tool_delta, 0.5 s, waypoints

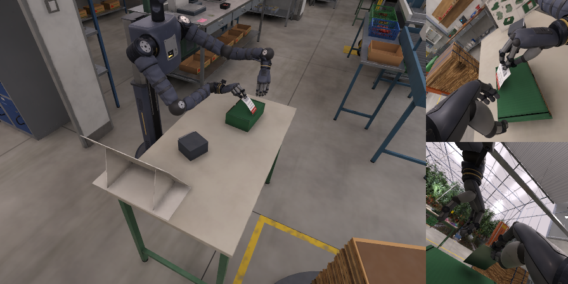R 218 759 1234, 75 47 -46, 40 -89 -24, 0, tips 15 39 124, 24 49 125, 6 51 125, -10 43 56, -22 42 51. L 315 764 1312, 1 100 5, 20 -5 98, 50, tips 15 -14 124, 21 -79 125, 4 -80 125, -12 -80 122, -28 -82 109. Base. Camera 1721, 3 68 74, 100 -4 0

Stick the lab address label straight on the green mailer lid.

R500460498t502514495i499498499m500495497r500499500l500500500 L500500500500500500501t500501500i501500500m500500500r500499500l500500500 B500500500
